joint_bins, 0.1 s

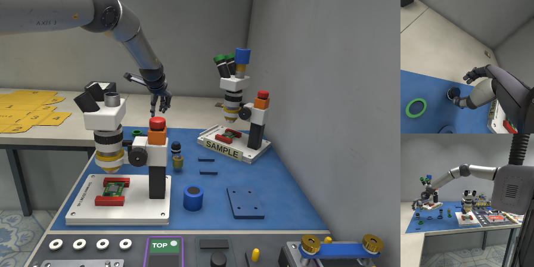R joints 100 1 22 51 -30 -15 19, 681 -29 84, -2 17 -98, 99 11 0, 44, tips 13 11 105, 20 67 105, 5 67 105, -8 34 55. Torso joints 821. Base. Camera -2 -611 413, 79 46 -42, 53 -85 7

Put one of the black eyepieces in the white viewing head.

128 128 128 128 128 128 128 139 128 128 128 128 128 128 128 128 128 128 128 128 128 128 128 128
